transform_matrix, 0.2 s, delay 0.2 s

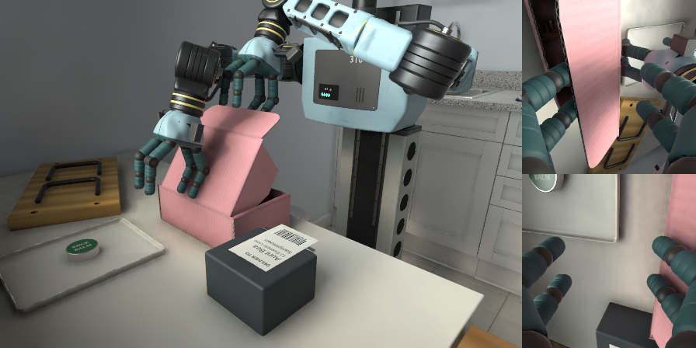R 637 -17 115, 36 0 -93, -93 1 -36, 70, tips 19 -43 131, 19 43 131, -19 43 131, -19 -43 131. L 475 7 241, 50 0 -87, 87 0 50, 50, tips 19 33 131, 19 -34 131, -19 -33 131, -19 33 131. Base. Camera 936 524 348, -66 -67 -33, -71 70 0
right matrix: -0.006 -0.934 0.357 0.637 -1.000 0.005 -0.003 -0.017 0.001 -0.357 -0.934 0.115; gripper: 0.070; thumb: 0.019 -0.043 0.131; index: 0.019 0.043 0.131; middle: -0.019 0.043 0.131; ring: -0.019 -0.043 0.131
left matrix: 0.006 0.866 0.499 0.475 1.000 -0.004 -0.004 0.007 -0.001 0.499 -0.866 0.241; gripper: 0.050; thumb: 0.019 0.033 0.131; index: 0.019 -0.034 0.131; middle: -0.019 -0.033 0.131; ring: -0.019 0.033 0.131
base: 0.000 0.000 0.000

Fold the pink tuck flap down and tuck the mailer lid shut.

right matrix: -0.007 -0.934 0.358 0.637 -1.000 0.006 -0.004 -0.017 0.001 -0.358 -0.934 0.114; middle: -0.019 0.044 0.131
left matrix: -0.019 0.860 0.509 0.466 1.000 0.018 0.007 0.006 -0.003 0.509 -0.861 0.243; index: 0.019 -0.033 0.131
